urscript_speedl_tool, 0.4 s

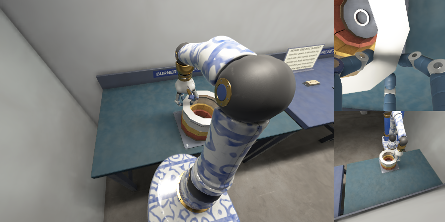R 92 476 443, 10 99 -1, -94 10 31, 33, tips 0 -32 147, 17 11 144, -17 12 144. Base. Camera 653, 0 78 62, 100 0 0

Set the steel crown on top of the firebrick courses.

speedl(in_tool([0.001, 0.001, 0.024, 0.00, 0.00, 0.00]), a=5)
rq_move(223)
set_thumb([0.000, 0.000, 0.000])
set_index([0.000, 0.000, 0.000])
set_middle([0.000, 0.000, 0.000])
set_base([0.000, 0.000, 0.000])
